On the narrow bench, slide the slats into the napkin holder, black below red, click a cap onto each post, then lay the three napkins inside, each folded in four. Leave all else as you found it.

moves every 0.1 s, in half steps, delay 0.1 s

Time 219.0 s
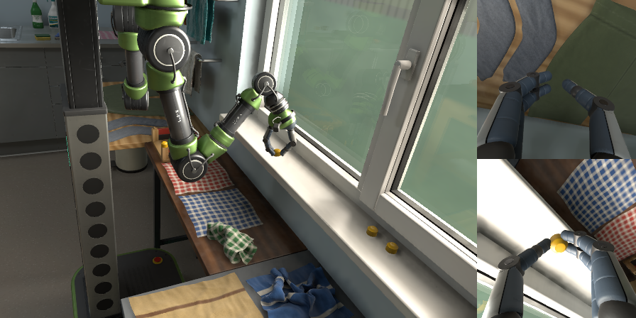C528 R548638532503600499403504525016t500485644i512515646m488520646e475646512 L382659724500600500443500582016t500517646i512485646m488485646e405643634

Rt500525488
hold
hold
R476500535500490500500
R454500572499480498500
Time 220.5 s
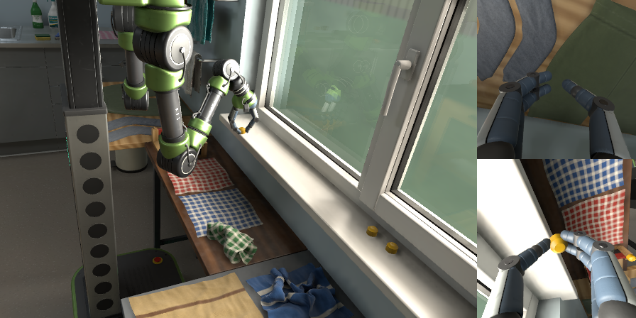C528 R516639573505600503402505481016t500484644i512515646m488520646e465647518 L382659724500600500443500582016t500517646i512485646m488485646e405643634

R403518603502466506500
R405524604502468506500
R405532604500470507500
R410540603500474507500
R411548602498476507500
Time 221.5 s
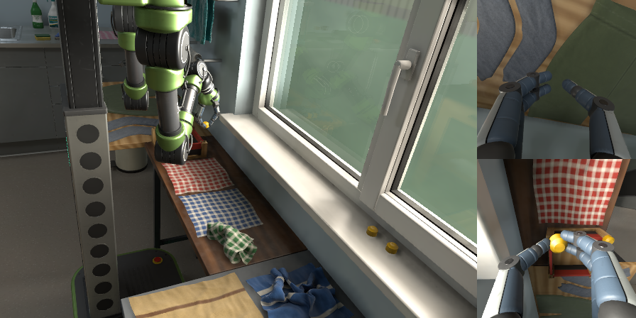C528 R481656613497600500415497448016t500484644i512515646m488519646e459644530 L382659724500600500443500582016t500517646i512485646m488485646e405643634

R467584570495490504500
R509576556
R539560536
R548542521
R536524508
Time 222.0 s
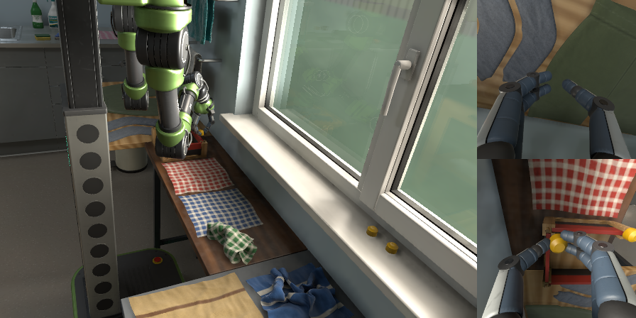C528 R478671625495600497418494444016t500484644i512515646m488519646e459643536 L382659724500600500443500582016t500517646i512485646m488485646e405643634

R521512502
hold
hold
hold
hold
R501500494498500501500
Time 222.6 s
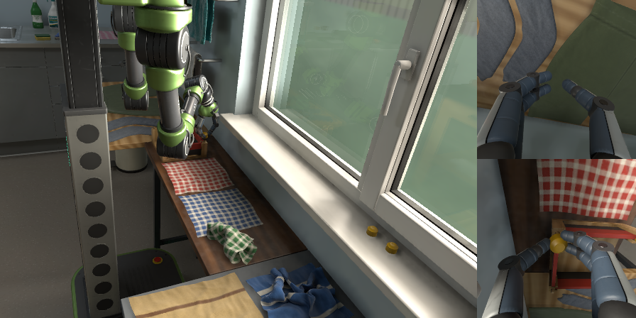C528 R482674626495600497418494443016t500484644i512515646m488519646e460642536 L382659724500600500443500582016t500517646i512485646m488485646e405643634

R501502492496504505500
R501506492495504506500
R501510492495506506500
R502512493
R501510494
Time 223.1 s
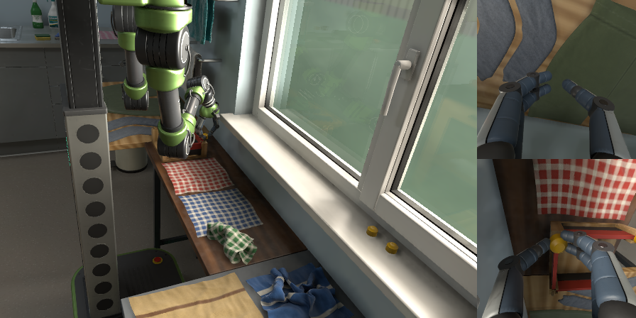C528 R482675625492600495417490446016t500484644i512515646m488519646e460642536 L382659724500600500443500582016t500517646i512485646m488485646e405643634

R500508497
R499506498
R499506498
R499506498
R499506498
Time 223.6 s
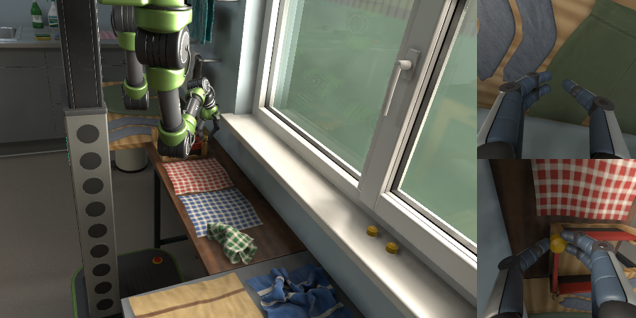C528 R482677625492599494416490446016t500484644i512515646m488519646e461642536 L382659724500600500443500582016t500517646i512485646m488485646e405643634

R499506496
R499508496
hold
R498510497
R500496497
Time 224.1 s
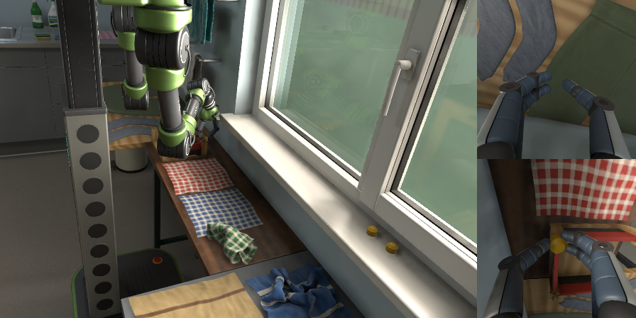C528 R482678625491599494416490446016t500484644i512515646m488519646e461642536 L382659724500600500443500582016t500517646i512485646m488485646e405643634

hold
hold
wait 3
R500498497
R500502497
R500504497
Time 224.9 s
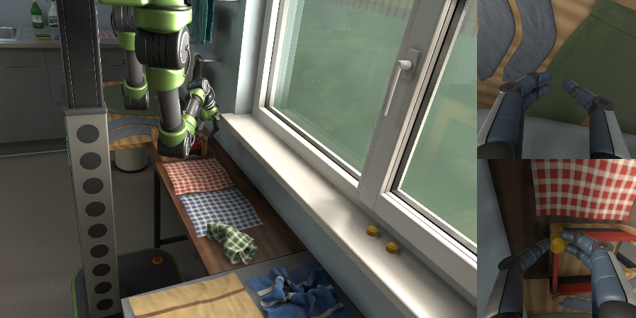C528 R482677625491599494416490446016t500484644i512514646m488519646e461642536 L382659724500600500443500582016t500517646i512485646m488485646e405643634

R499506498
R498508497
R498510497
R499510496
R500508497
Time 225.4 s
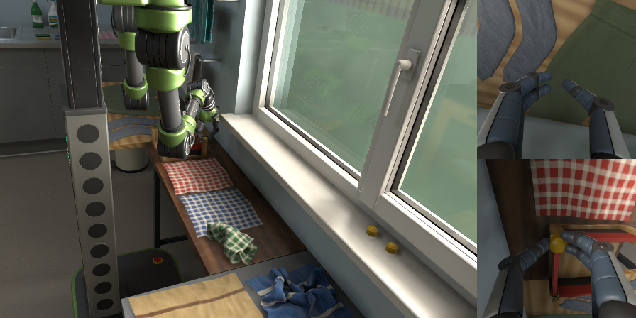C528 R482679625491599494416490446016t500484644i512514646m488519646e461642536 L382659724500600500443500582016t500517646i512485646m488485646e405643634

R500508497
R500510497
R500512497
R500512497
R499514496
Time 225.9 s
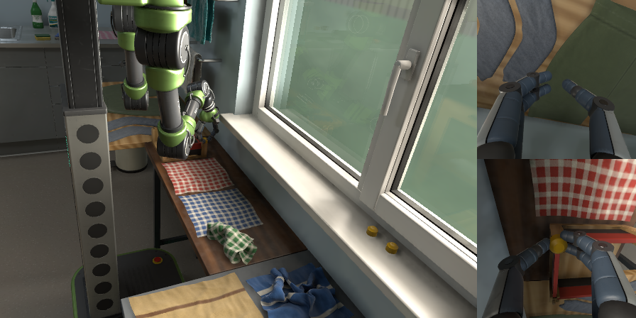C528 R482680625491599494416490446016t500484644i512514645m488519645e461642536 L382659723500600500443500582016t500517646i512485646m488485646e405643634

R499514496
R499516496
R499516496
hold
R499516496
hold
Rt500529484i500479491m500476492
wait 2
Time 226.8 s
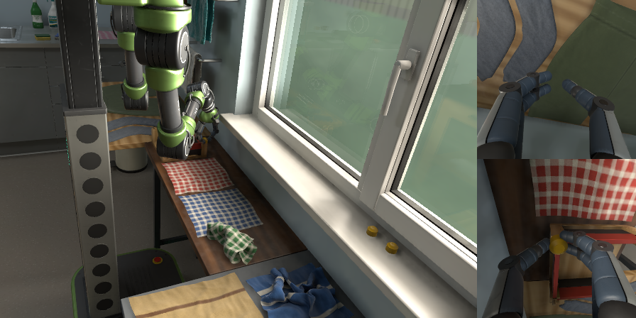C528 R482680625492600495416490446015t500484644i512514645m488519644e460643535 L382659723500600500443500582016t500517646i512485646m488485646e405643634

hold
R498508494i500478490m500474490
R498502494
R498496494
R498494494
R496492495
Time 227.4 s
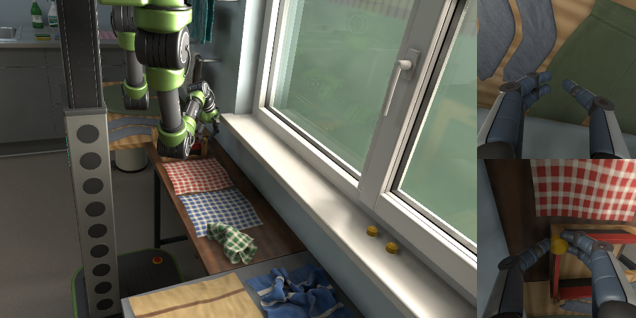C528 R482680625491599494416490446015t500485644i512514645m488520646e461643536 L382659724500600499443500582016t500517646i512485646m488485646e405643634

R496490495
R498490497
hold
Rt500527486i500477489m500473489
hold
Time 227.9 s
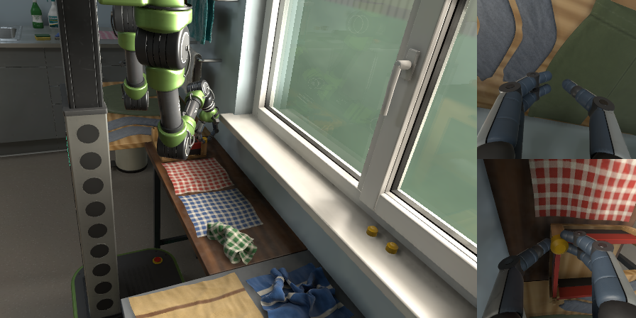C528 R482679625491599494416490446015t500485644i512514646m488521646e460643535 L382659724500600500443500582016t500517646i512485646m488485646e405643634

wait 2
R500498497t500514494i500488495m500486495
R500500497t500501500i500499500m500499500
R500502497t500499500i500501500m500501500
Rt500498500i500503500m500503500
Rt500497499i500503499m500503499
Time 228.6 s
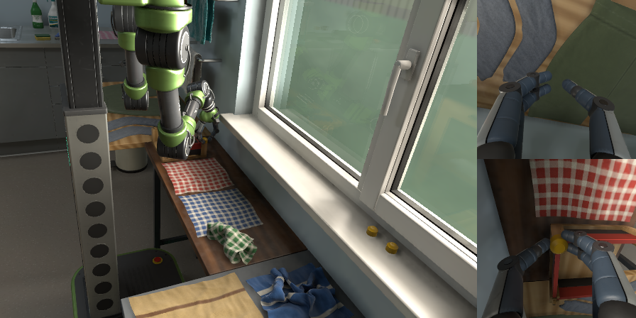C528 R482680625492599494416490446020t500483645i512516646m488522646e460643535 L382659724500600500443500582016t500517646i512485646m488485646e405643634

Rt500494500i500508500m500505500
Rt500493500i500509500
Rt500495501m500501500
R499496498t500493501i500506500m500502500
R495478496503500498500t500493501i500505500m500503500
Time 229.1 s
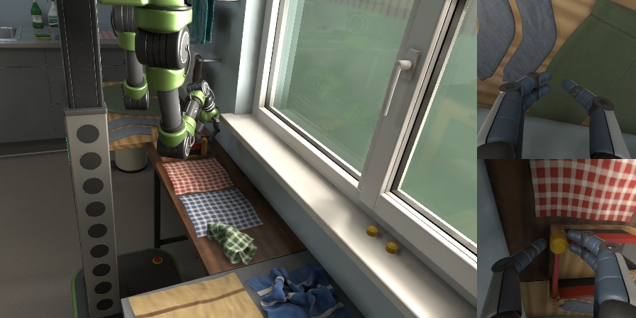C528 R482680625492599494416490446034t500475645i512526646m488527646e460643535 L382659724500600500443500582016t500517646i512485646m488485646e405643634

R488456491505500494500
R474428472509502488500
R463410450509506486500
R480398430509510486500
R508396414509514488500
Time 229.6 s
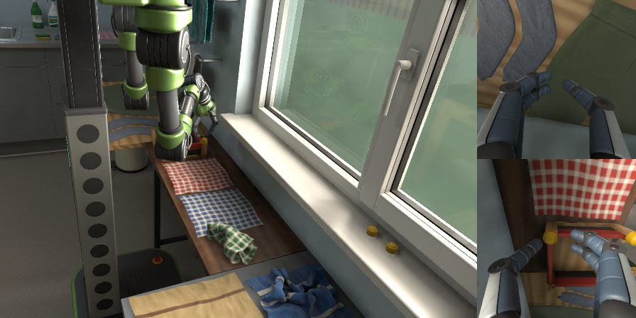C528 R478669621497600499415497447043t500469645i512530646m488529646e459644533 L382659724500600499443500582016t500517646i512485646m488485646e405643634

R537398407508518491500
R554404402507520492500
R566414398505524494500
R576426395504526495500
R587440392502528496500
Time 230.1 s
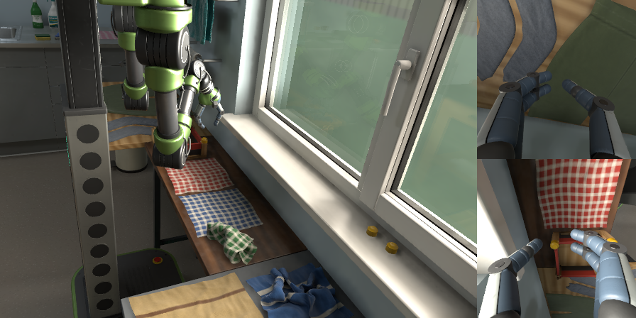C528 R486650604504600505409505458043t500469645i512530646m488529646e459646525 L382659724500600499443500582016t500517646i512485646m488485646e405643634

R594450392502528496500
R599460393500530497500
R602468393499530496500
R605476393498532497500
R605480393498532497500
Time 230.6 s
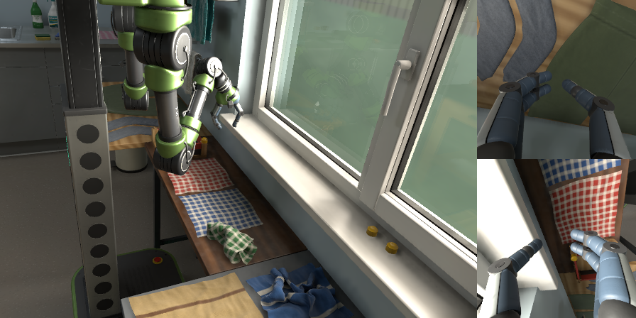C528 R505641583506600505403507477043t500469645i512530646m488529646e462647519 L382659724500600500443500582016t500517646i512485646m488485646e405643634

R607486392497532500500
R605490391497532500500
R604492389497532500500
R603492387497532500500
R599494385500530500500
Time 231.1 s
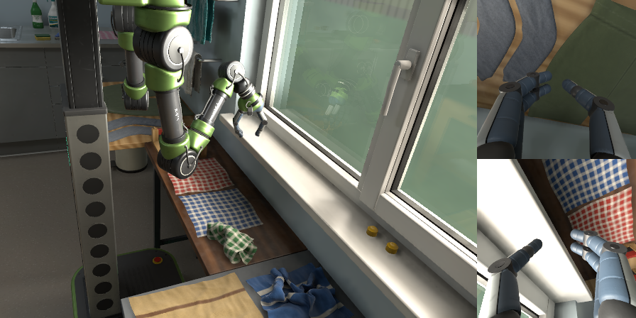C528 R526638563507600503400507498043t500469645i512530646m488529646e466647516 L382659724500600500443500582016t500517646i512485646m488485646e405643634

R597494382501530502500
R591496379501530502500
R589494375501530502500
R584494372501530502500
R581494371502530503500
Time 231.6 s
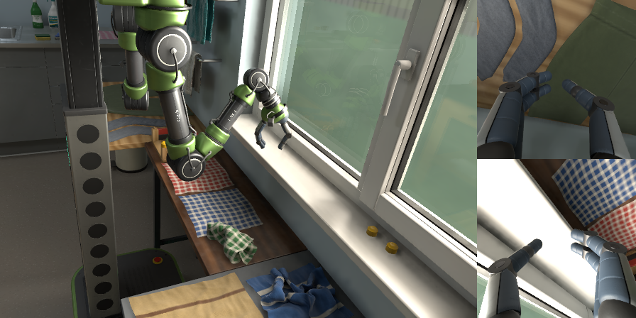C528 R545638540506600502402505518043t500469645i512530646m488529646e473646514 L382659724500600500443500582016t500517646i512485646m488485646e405643634

R574492369504530502500
R572492366504530502500
R568490364504528499500
R564490362506528501500
R560488360506528501500
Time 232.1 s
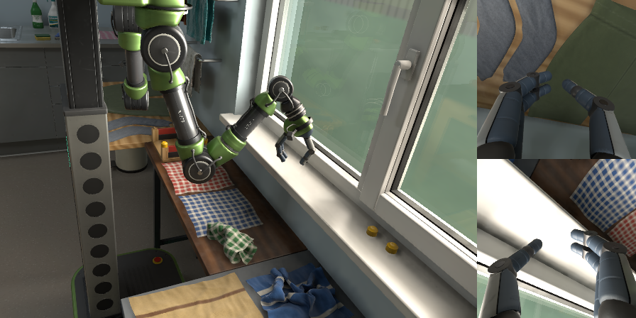C528 R560636515504600504407502538043t500469645i512530646m488529646e483644509 L382659724500600499443500582016t500517646i512485646m488485646e405643634

R557486359507528500500
R554486359506526498500
R551486359506526498500
R551486359506526498500
R550486357506526498500
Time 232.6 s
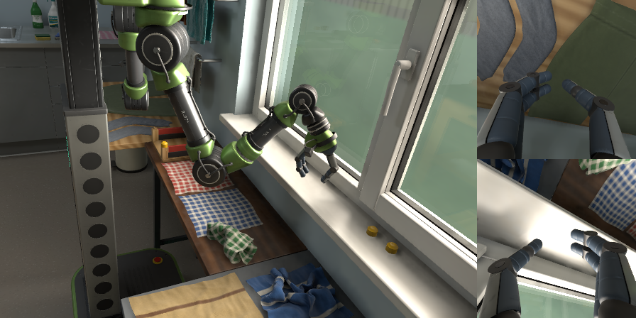C528 R572634488505600508416500554043t500469645i512530646m488529646e493641500 L382659723500600500443500582016t500517646i512485646m488485646e405643634

R551488359506526498500
R551490359506524498500
R553494360506524498500
R555498361506524498500
R558504361505526496500
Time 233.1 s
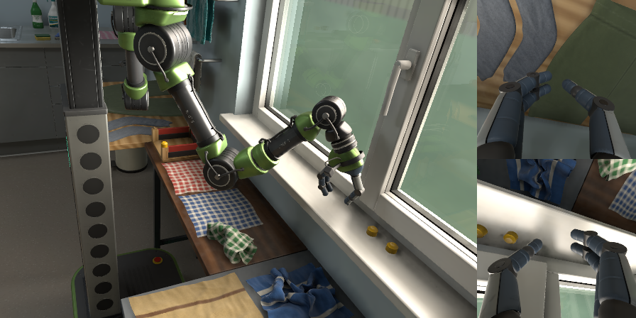C528 R583632461507599512426497567043t500469645i512530646m488529646e504634488 L382659723500600500443500582016t500517646i512485646m488485646e405643634

R562512363503526498500
R567522369503526498500
R571534379504524499500
R577544402502520499500
R579550433502516499500
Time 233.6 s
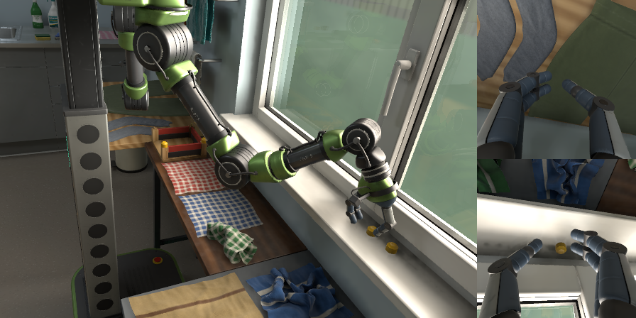C528 R596636435510598515438494579043t500469645i512530646m488529646e512624475 L382659723500600500443500582016t500517646i512485646m488485646e405643634

R573546467
R561538494499506498500
R539524508
hold
R505502504
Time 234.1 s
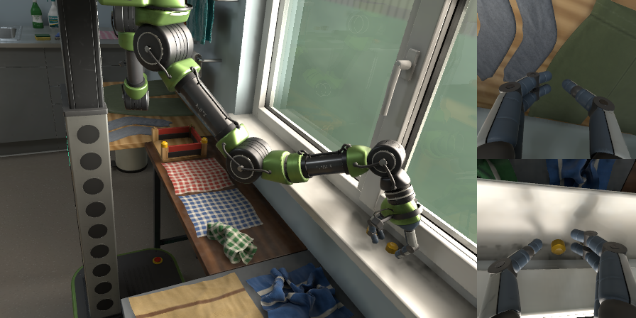C528 R609644430511598515443494582043t500469645i512530646m488529646e519616472 L382659723500600500443500582016t500517646i512485646m488485646e405643634

hold
hold
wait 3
R497498502
hold
R497498502
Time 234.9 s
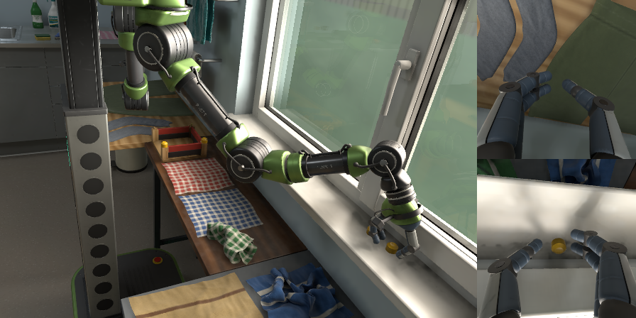C528 R609644430511598514443495582043t500469645i512530646m488529646e520616472 L382659723500600500443500582016t500517646i512485646m488485646e405643634

hold
hold
R500500503
R504504505
R509508508
R514512512
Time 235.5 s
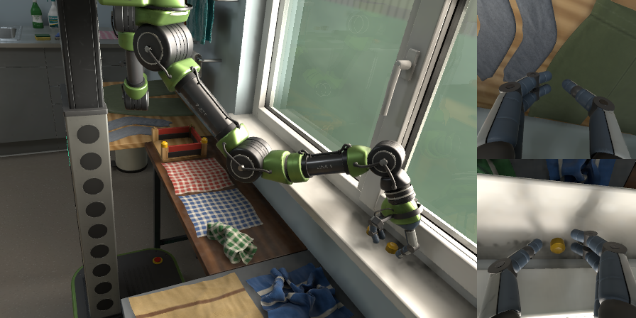C528 R610644431511598514443495582043t500469645i512530646m488529646e520616473 L382659723500600500443500582016t500517646i512485646m488485646e405643634

R517512512
R516512511
R512510509
R508506507
R504504505
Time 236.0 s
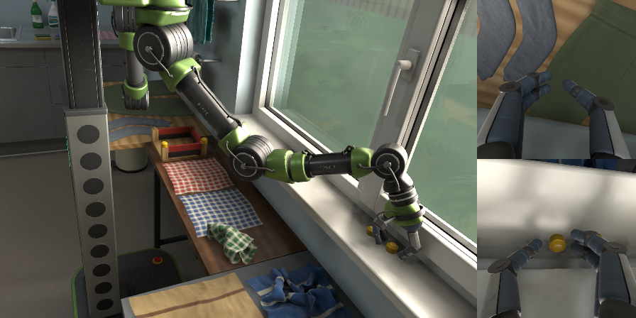C528 R613647433511598514443495582043t500469645i512530646m488529646e521615474 L382659723500600500443500582016t500517646i512485646m488485646e405643634

hold
hold
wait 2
R498500497t500504500i500496500m500497500
R498500494t500512500i500489500m500489500
Ri500489500
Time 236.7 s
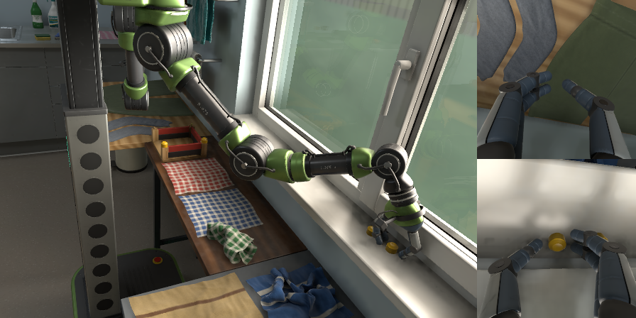C528 R613647433511598514443495582040t500471645i512528646m488528646e521615474 L382659723500600500443500582016t500517646i512485646m488485646e405643634

Rt500512500i500489500m500489500
Rt500505500i500496500m500496500
Rt500511496i500493498m500492498
Rt500521489i500486494m500483493
Rt500529483i500479490m500475489
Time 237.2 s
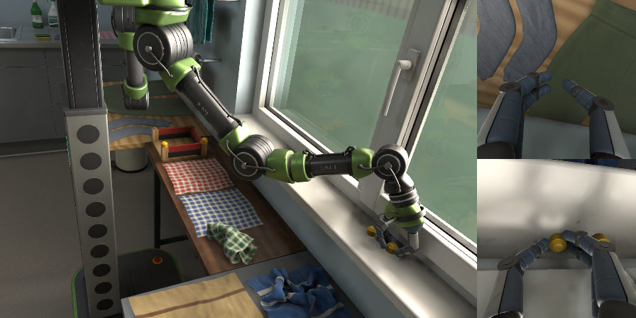C528 R613647433511598514443495582019t500482645i512516646m488520647e521615474 L382659723500600500443500582016t500517646i512485646m488485646e405643634

Rt500526485i500481491m500474488
Rt500521490i500484494m500475490
R496496498t500516493i500487495m500477491
R484484495t500516494
R467468490
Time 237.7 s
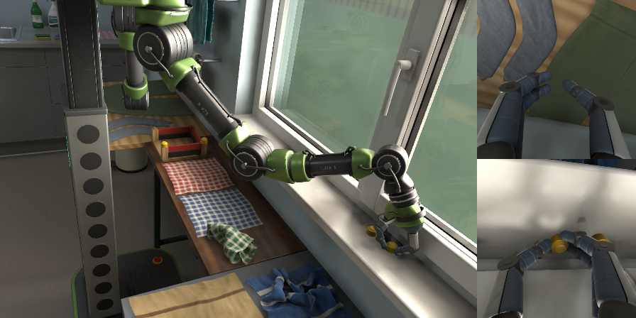C528 R613647433511598514443495582016t500485643i512514645m488521647e521615474 L382659723500600500443500582016t500517646i512485646m488485646e405643634

R439448496500496500500
R417436513498492501500
R404438542497486502500
R401446572494480502500t500521491i500486495m500475490
R404456595494476502500t500524488i500484493m500473488
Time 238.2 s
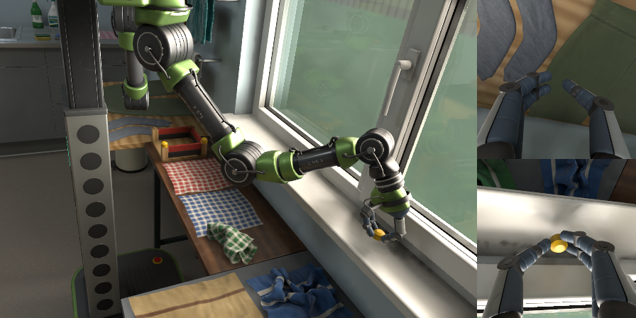C528 R601638435511599513440496580016t500484644i512514645m488521647e516620474 L382659723500600500443500582016t500517646i512485646m488485646e405643634

R405462607494476502500t500527486i500482492m500471486
R413472613494476502500t500526486
R420482620494474505500
R428490627494474505500m500470486
R434496632494474505500
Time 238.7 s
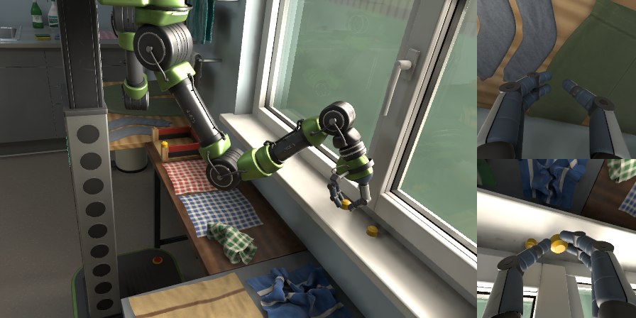C528 R583631455508599509428499569015t500485643i512513645m488521647e506632484 L382659723500600500443500582016t500517646i512485646m488485646e405643634

R439500636494476502500
R442504636494476502500
R445506637494476502500
R447508635494474502500
R448510634496474501500
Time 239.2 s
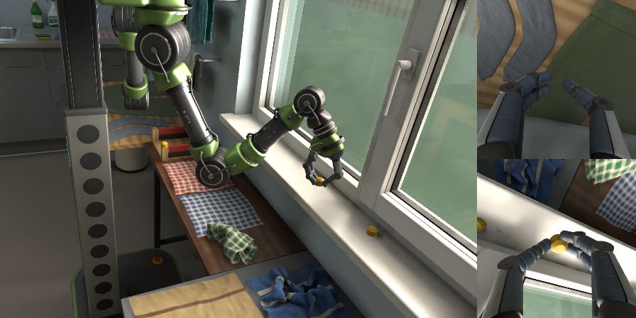C528 R572632482506600505417502556015t500485643i512513645m488521647e497639496 L382659723500600500443500582016t500517646i512485646m488485646e405643634

R448510634496474501500
R447510633494476499500t500523489i500484493m500471486
R447510633496476498500t500517493i500489496m500476490
R444510632496474498500t500519492i500487495m500474489
R440510630497474500500t500523490i500485494m500472487
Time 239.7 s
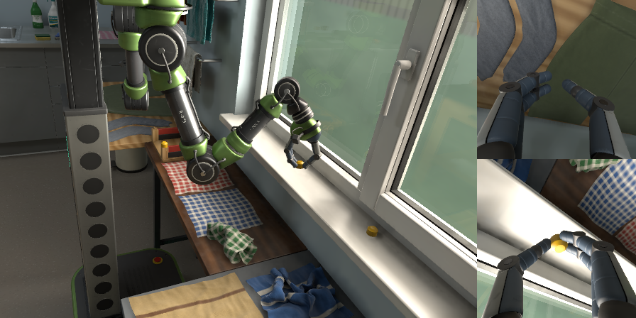C528 R561634508505600502409504541016t500484644i512513645m488521647e487643506 L382659723500600500443500582016t500517646i512485646m488485646e405643634

R436510628499474498500t500522490
R435510627499474498500t500523489
R431510625500474497500t500526487i500483493m500470486
R430508623500472497500
R426508621502472499500m500470485
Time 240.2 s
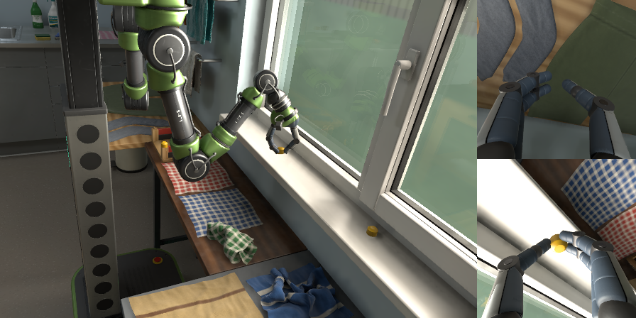C528 R549636534507600501403506524015t500484644i512513645m488520646e477645513 L382659724500600500443500582016t500517646i512485646m488485646e405643634

R426506611502474499500
R443504581502482499500
hold
R486500515503496500500
Rt500521491i500488495m500474488
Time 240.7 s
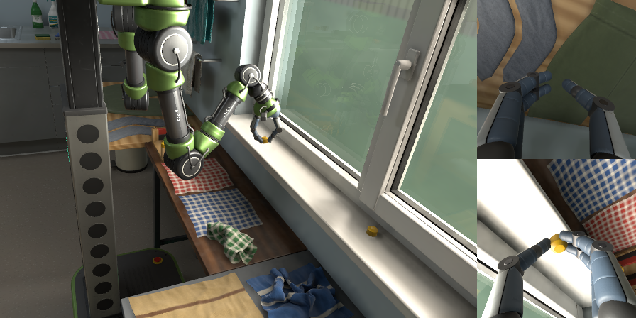C528 R538637551508600502401508511015t500484644i512513645m488520646e471646515 L382659724500600500443500582016t500517646i512485646m488485646e405643634

Rt500517493i500491496m500476489
hold
Rm500477490
hold
R499500496
R501500494
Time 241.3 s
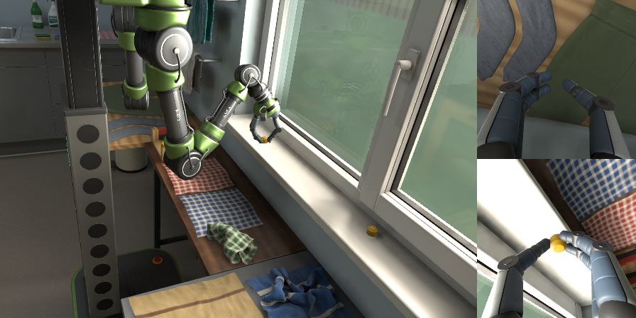C528 R537637552507600503401507511016t500483644i512513645m488520646e471646515 L382659724500600500443500582016t500517646i512485646m488485646e405643634

hold
hold
hold
hold
R472502533500492500500
R445504567502484499500
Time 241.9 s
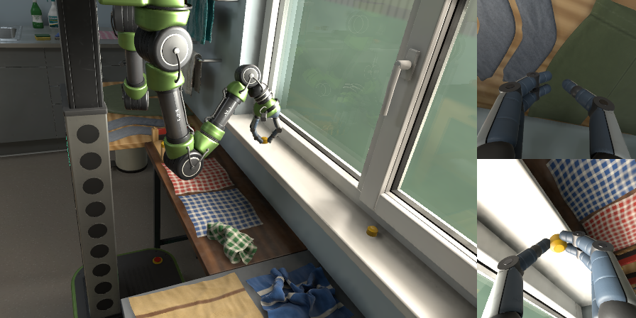C528 R538637551507600503401507511016t500483644i512513645m488520646e471646515 L382659724500600500443500582016t500517646i512485646m488485646e405643634

R421506597503476498500
R409506606504474499500
R407508605506474501500t500519492m500476489
R404508605507474502500t500522490i500488495m500473487
R404510602507474502500t500525488i500485494m500471486
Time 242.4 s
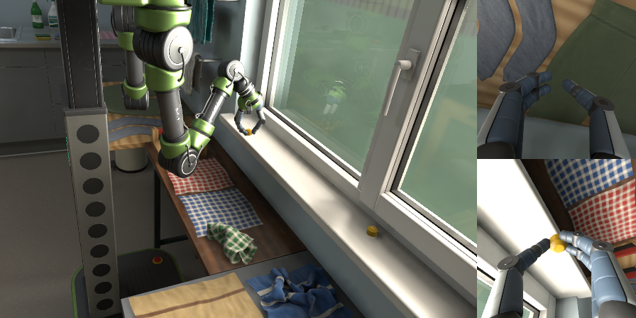C528 R522638570508600506400508496016t500483644i512513645m488520646e467647517 L382659724500600500443500582016t500517646i512485646m488485646e405643634

R403510603507476502500t500526487i500484493m500470485
R403514603506476505500
R403516603506478505500
R403518603506478505500
R404520602506480505500
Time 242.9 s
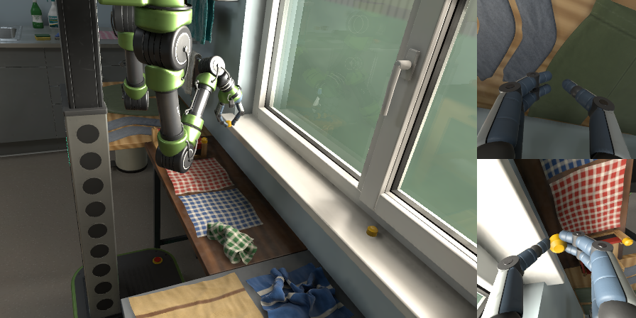C528 R503641591504599510402506480015t500484644i512513645m488520646e463646522 L382659724500600500443500582016t500517646i512485646m488485646e405643634

R405522604505482506500
R408526604506482508500
R412530606506484508500
R415534607505486506500
R418538607503488508500
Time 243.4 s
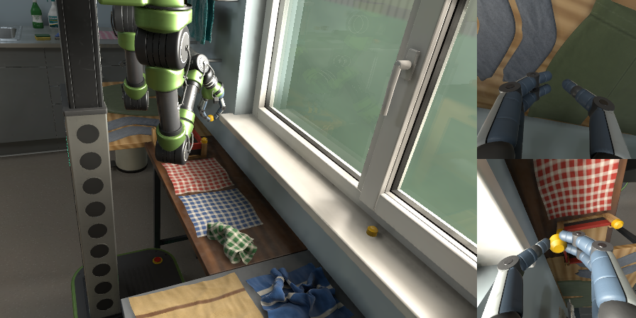C528 R485646612499599513405503468015t500484644i512513645m488520646e460644530 L382659724500600500443500582016t500517646i512485646m488485646e405643634

R419542609503488508500
R423548608503490508500
R426554608503490508500
R429560606502492509500
R434564605502494509500
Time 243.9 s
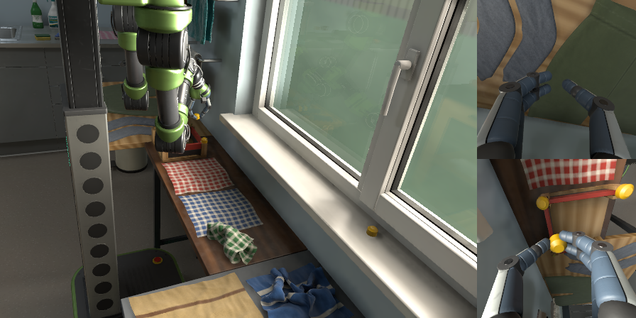C528 R470656634494599514408499461015t500484644i512513645m488520646e457640541 L382659724500600500443500582016t500517646i512485646m488485646e405643634

R441568607500496507500
R453568610502496506500
R478562607i500485494m500470484
R501554602502498503500
R515542584
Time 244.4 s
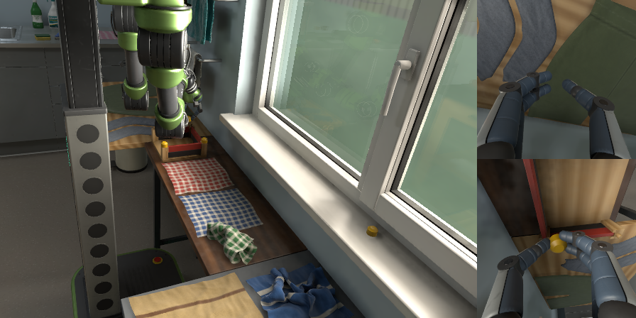C528 R460669655489599513409495458015t500483644i512513645m488520646e454633555 L382659724500600500443500582016t500517646i512485646m488485646e405643634

R519532566
R514518539
R509508518
Rt500524489i500487495m500471486
Rt500518492i500492497m500476488
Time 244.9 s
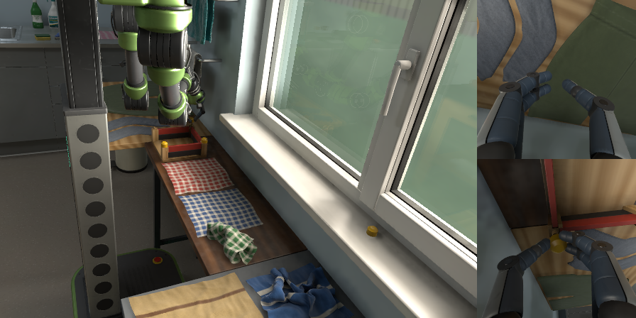C528 R462674666488598513409495458015t500483644i512512645m488520646e455626565 L382659724500600500443500582016t500517646i512485646m488485646e405643634

Rt500518493i500493497m500476489
hold
R500500497
R504502495
R505504494
